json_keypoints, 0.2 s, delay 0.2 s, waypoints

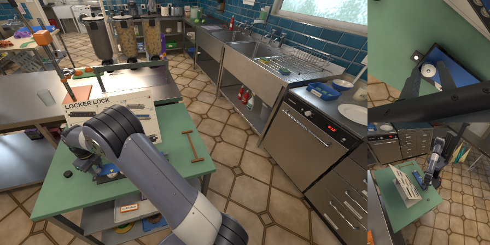R 536 310 51, 0 0 -100, 72 -70 -1, 33. Base. Camera 17 119 693, 67 -31 -67, -42 -91 0
{"arm": {"points": [536.1, 309.3, 170.6, 516.7, 328.4, 50.7, 554.9, 291.2, 50.4]}, "base": [0.0, 0.0, 0.000]}

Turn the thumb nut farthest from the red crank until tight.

{"arm": {"points": [536.0, 309.1, 171.1, 508.9, 309.0, 51.2, 562.2, 311.0, 51.0]}, "base": [-0.1, -0.2, 0.000]}
